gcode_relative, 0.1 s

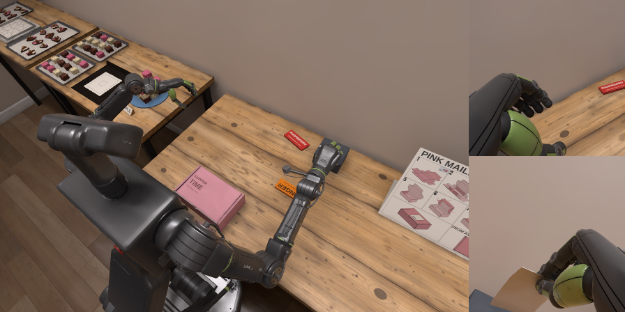R 661 -307 991, 82 4 -56, 56 1 83, 0, tips 15 40 124, 21 50 125, 4 53 125, -12 48 121, -27 49 110. L 502 263 1086, 24 -47 -85, -92 16 -35, 50, tips 15 -14 124, 21 -79 125, 4 -80 125, -13 -80 121, -28 -82 109. Base. Camera -40 -463 1842, 44 41 -80, 61 -79 -8

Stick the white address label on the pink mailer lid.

T1 G91 G1 X-0.1 Y0.0 Z0.5 A-0.1 B-0.1 C0.0 S0.0
T2 G91 G1 X0.0 Y0.0 Z0.0 A0.0 B0.0 C0.0 S50.2
